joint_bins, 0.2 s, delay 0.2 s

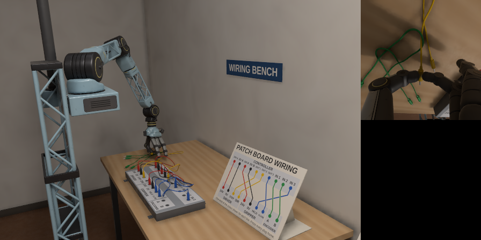R joints -61 77 -19 89 34 31 94, 492 434 49, -8 -17 -98, 32 -94 14, 4, tips 0 -15 158, 30 95 176, 0 13 160, -30 98 175. Torso joints 823. Base. Camera -149 -1488 765, 39 89 -24, 91 -41 -5

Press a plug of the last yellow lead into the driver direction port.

128 115 125 136 120 131 118 0 128 127 128 128 128 128 128 129 129 128 128 128 128 128 128 128
